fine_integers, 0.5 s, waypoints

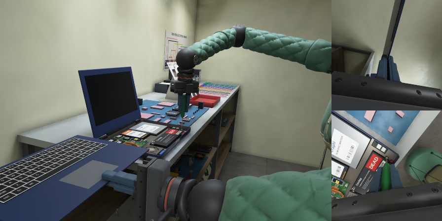R 696 12 106, 0 0 -100, -69 -72 0, 17. L 654 613 88, 100 0 0, 0 0 100, 3. Base. Camera 392 999 343, 35 -91 -23, -93 -37 6
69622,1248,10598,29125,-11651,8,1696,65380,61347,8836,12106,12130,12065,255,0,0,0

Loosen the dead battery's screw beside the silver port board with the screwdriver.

69578,1244,10320,30947,5354,-6,6,65428,61287,8953,12134,12084,12051,0,-12,-26,2
